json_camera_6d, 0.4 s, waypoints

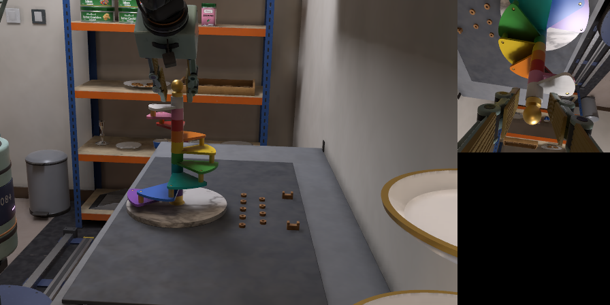R -124 -147 1203, 0 49 87, -100 -3 1, 50. Base. Camera 1293, 3 -96 -28
{"arm": {"position": [-0.124, -0.147, 1.203], "rotation": [-0.036, 0.873, -0.486, -0.999, -0.034, 0.015], "gripper": 0.050}, "base": [0.000, 0.000, 0.000]}

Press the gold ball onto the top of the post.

{"arm": {"position": [-0.123, -0.189, 1.177], "rotation": [-0.034, 0.767, -0.641, -0.999, -0.033, 0.015], "gripper": 0.068}, "base": [0.000, 0.000, 0.000]}
